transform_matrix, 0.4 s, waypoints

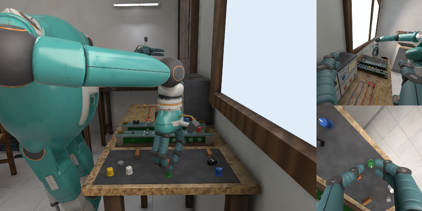R 450 -353 43, 1 0 -100, -66 -75 -1, 21, tips 0 -19 145, 12 19 147, -12 19 147. L 368 293 339, 29 -96 -7, -96 -29 4, 126, tips 0 75 145, 12 -74 147, -12 -74 147. Base. Camera 425 -809 314, -1 97 -25, 100 1 -2
right matrix: 0.750 -0.661 0.014 0.450 -0.661 -0.750 -0.004 -0.353 0.013 -0.006 -1.000 0.043; gripper: 0.021; thumb: 0.000 -0.019 0.145; index: 0.012 0.019 0.147; middle: -0.012 0.019 0.147
left matrix: 0.063 -0.956 0.287 0.368 -0.055 -0.290 -0.955 0.293 0.997 0.044 -0.071 0.339; gripper: 0.126; thumb: 0.000 0.075 0.145; index: 0.012 -0.074 0.147; middle: -0.012 -0.074 0.147
base: 0.000 0.000 0.000

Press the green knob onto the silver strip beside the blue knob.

right matrix: 0.739 -0.674 0.012 0.446 -0.674 -0.739 -0.004 -0.352 0.012 -0.005 -1.000 0.019; gripper: 0.022; thumb: 0.000 -0.019 0.146; middle: -0.012 0.019 0.146
left matrix: 0.063 -0.956 0.286 0.368 -0.055 -0.290 -0.955 0.293 0.996 0.044 -0.071 0.339
